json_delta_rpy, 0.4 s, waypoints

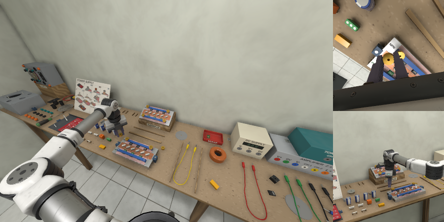R 804 140 97, 1 0 -100, 34 -94 1, 22. Base. Camera 254 -22 637, 78 -21 -59, -25 -97 0

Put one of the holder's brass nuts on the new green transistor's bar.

{"arm": {"position": {"x": -74.1, "y": 17.3, "z": -23.3}, "rotation": {"roll": -0.1, "pitch": 0.7, "yaw": 25.0}, "grip": 0.00}, "base": {"forward": 0.1, "left": 0.0, "turn_left": 0.0}}
